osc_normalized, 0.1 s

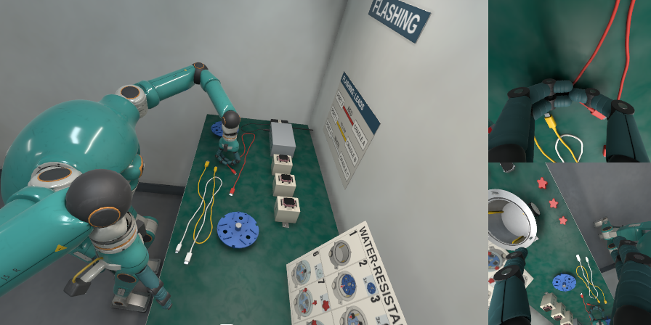R 337 -428 278, -1 0 -100, -90 43 0, 126, tips 0 -75 146, 12 74 147, -12 74 147. L 471 237 1, -1 0 -100, 94 -34 0, 0, tips 0 8 129, 12 -4 130, -12 -4 129. Base. Camera 499 -629 769, 4 76 -65, 99 3 10

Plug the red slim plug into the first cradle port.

[0.000, 0.000, 0.000, 0.000, 0.000, 0.000, -1.00, 0.000, 0.000, 0.000, 0.000, 0.000, 0.000, 0.000, 0.000, 0.000, 0.000, 0.000, 0.003, 0.000, 0.000, 0.000, 0.45, 0.000, 0.015, -0.007, 0.000, -0.040, -0.004, 0.000, -0.036, 0.001, 0.000, 0.000, 0.000]
